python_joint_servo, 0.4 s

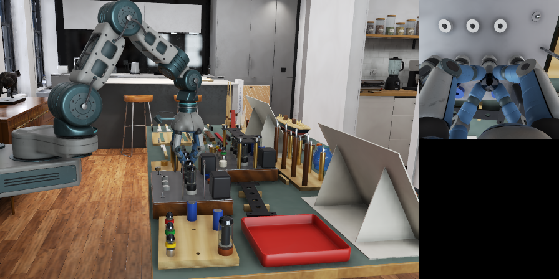R joints 63 -70 23 110 0 46 -15, 503 -104 137, 0 0 -100, 93 37 0, 22, tips 0 -20 155, 21 0 157, 0 20 156, -20 0 157. Torso joints 591. Base. Camera -113 -1197 470, 53 82 -21, 84 -54 2
arm.servo_j([1.102, -1.224, 0.407, 1.921, 0.003, 0.809, -0.264])
arm.gripper.move(0.022)
arm.move_thumb(0.000, -0.020, 0.155)
arm.move_index(0.021, 0.000, 0.157)
arm.move_middle(0.000, 0.020, 0.156)
arm.move_ring(-0.020, 0.000, 0.157)
torso.move(0.591)
base.move(0.000, 0.000, 0.000)

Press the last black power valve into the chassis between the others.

arm.servo_j([1.099, -1.221, 0.406, 1.916, 0.004, 0.820, -0.265])
arm.gripper.move(0.024)
arm.move_thumb(0.000, -0.022, 0.155)
arm.move_index(0.023, 0.000, 0.157)
arm.move_middle(0.000, 0.023, 0.156)
arm.move_ring(-0.022, 0.000, 0.157)
